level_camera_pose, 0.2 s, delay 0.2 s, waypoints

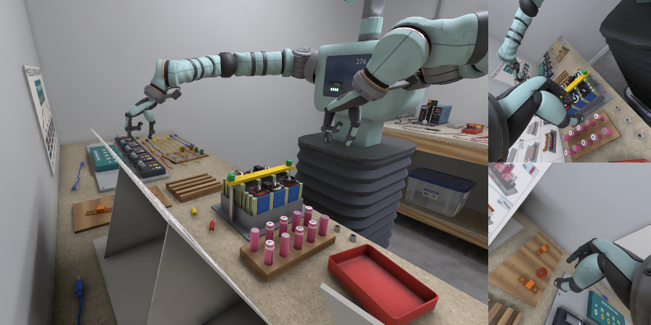R -300 178 700, 0 100 0, -87 0 -50, 23, tips 13 15 104, 13 64 105, 5 37 63. L 207 132 518, 1 100 0, 66 -1 -75, 17, tips 13 -18 105, 13 -60 106, 5 -37 63. Base. Camera 378, 1 34 94, 100 -2 0
R425545425500600500413500450023t500500500i500500500m500500500 L552533379501600500566499425017t500500500i500500500m500500500 B500500500

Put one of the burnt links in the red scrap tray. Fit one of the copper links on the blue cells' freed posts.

Rm500499499 L537526384500600500563500422017m500501499
